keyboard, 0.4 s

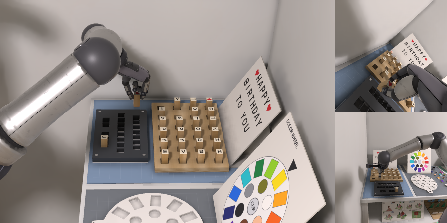R -47 836 1193, 1 100 0, 100 -1 5, 5, tips 13 27 104, 13 51 105, 6 37 55, -8 35 50. Base. Camera 927, 2 60 80, 100 -4 0

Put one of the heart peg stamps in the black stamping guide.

> a1 f9 s1 x5
